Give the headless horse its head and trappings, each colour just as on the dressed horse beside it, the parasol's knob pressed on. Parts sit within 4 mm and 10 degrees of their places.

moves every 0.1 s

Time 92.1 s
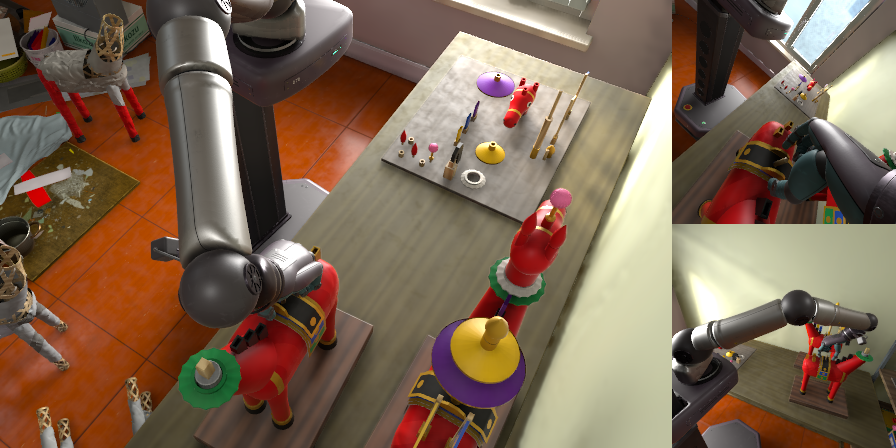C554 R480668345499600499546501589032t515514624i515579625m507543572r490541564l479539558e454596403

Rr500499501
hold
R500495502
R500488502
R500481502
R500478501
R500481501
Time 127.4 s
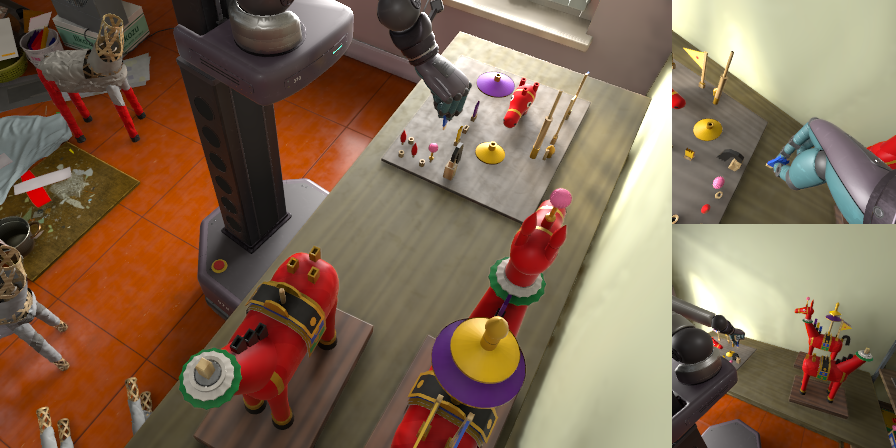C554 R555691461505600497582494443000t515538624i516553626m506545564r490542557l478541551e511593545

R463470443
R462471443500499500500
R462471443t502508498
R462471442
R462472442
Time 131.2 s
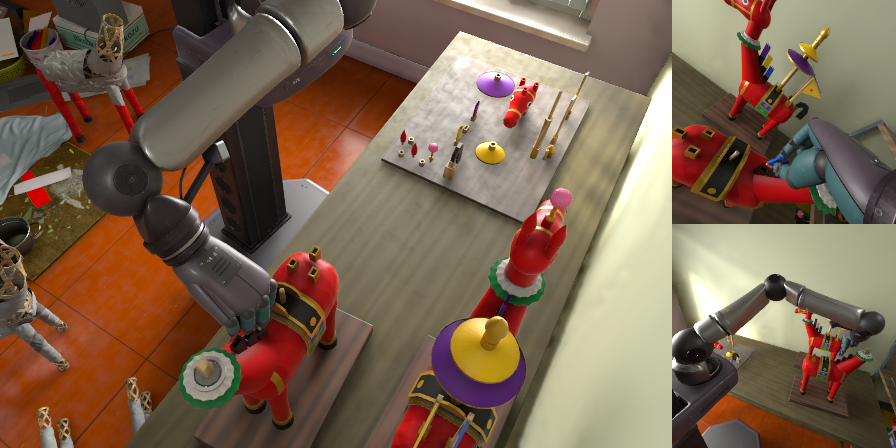C554 R473654331505600497585494448000t516538624i516553626m506545564r490542557l478541551e499592412

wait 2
R499500502500501501500
R499502502502502503500
R499504502503503505500
R499506501
R499507501501501503500
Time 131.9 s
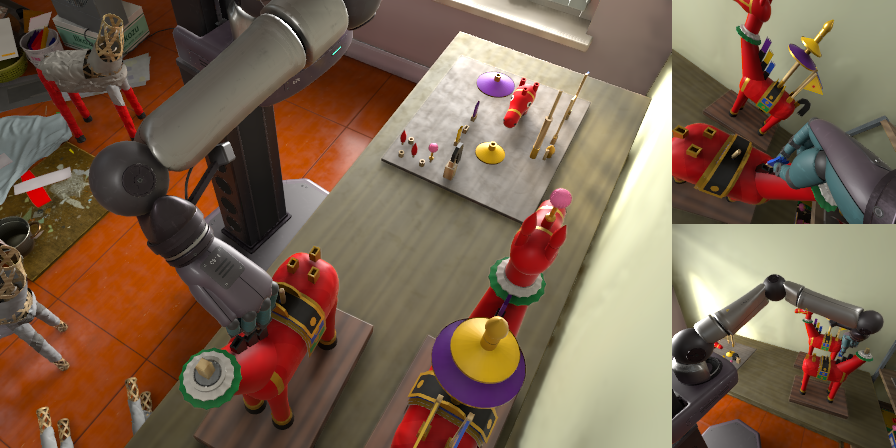C554 R473655332501600499584499446000t516538624i516553626m506545564r490542557l478541551e501592412

R499507501
R499507502
R500507502
R500507501
R500507501
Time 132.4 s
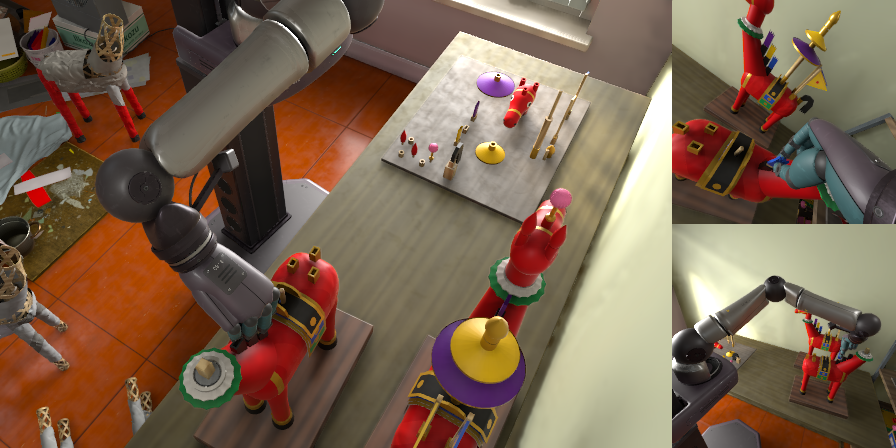C554 R473659332500600499584500446000t516538624i516553626m506545564r490542557l478541551e501594411

R500506501
R499505502
hold
hold
hold
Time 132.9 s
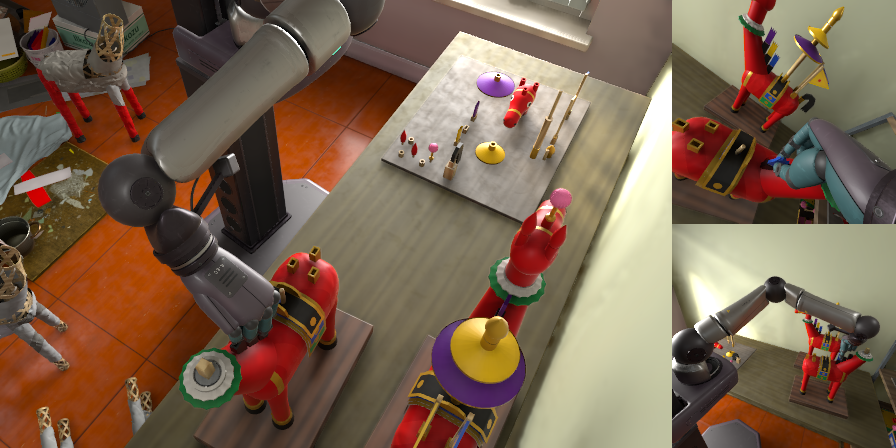C554 R473660332500600499584499446000t516538624i516553626m506545564r490542557l478541551e501594411

Rt502507498i501494498
Rt501503499i501498499
Rt500499500i500501500
Rt500497500i500503500
R500500501t500495500i499504500
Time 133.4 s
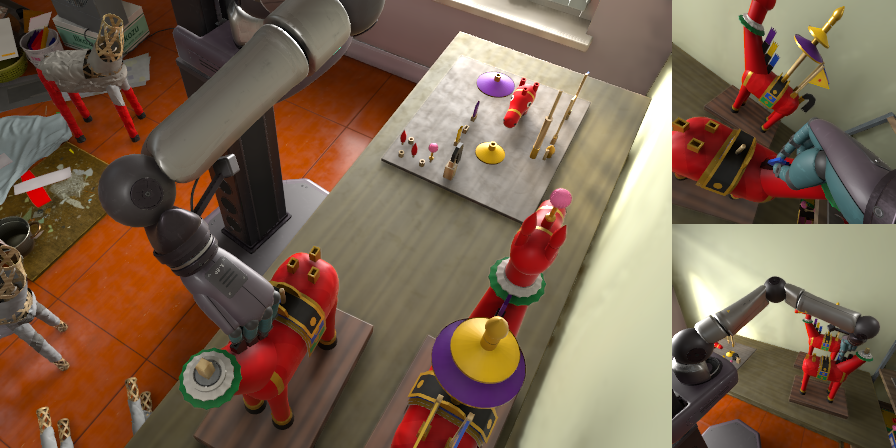C554 R473660332500600499584499446000t515536624i517554626m506545564r490542557l478541551e501594411

Rt500491500i498511500m500500502r500500502l500499502
Rt500494500i499509500m500499507r500499504l500498505
Rt500497500
Rm500501504r501497504
Rm500500502r500498504l501500502
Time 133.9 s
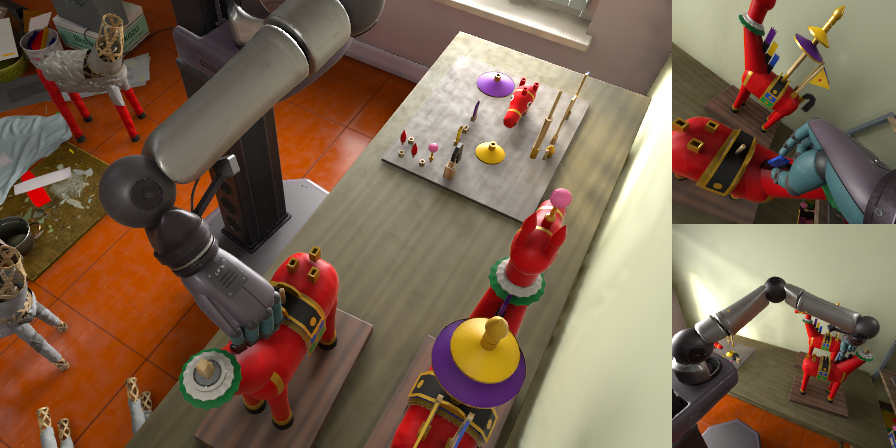C554 R473661332500600499584500446011t515529624i516564626m506544571r490541561l478539556e501594411

R500498501m500500502
R500489501m500500502r500500502l501500502
R500477502m500500502r500501502e500493504
R506470511500501500500l500500502e508486512
R514470524500502500500e519481523
